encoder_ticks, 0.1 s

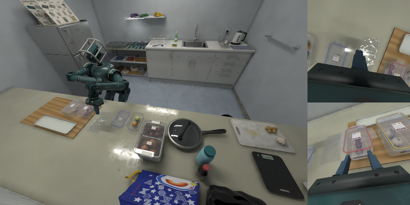R joints 105 -18 -94 100 -135 97 107, 389 199 938, 84 18 -51, 21 -98 0, 51. L joints 112 62 -84 72 84 -101 -155, 525 481 1026, 30 8 -95, 29 -96 1, 0. Torso joints 247. Base. Camera 784 1148 1640, -62 -36 -69, -47 88 -4
3239,1839,982,3182,515,3149,3260,51,3321,2758,1098,2870,3004,896,283,0,247,0,0,2048

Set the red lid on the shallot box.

3224,1841,991,3172,541,3141,3245,47,3321,2758,1098,2870,3004,896,283,1,247,0,0,2048
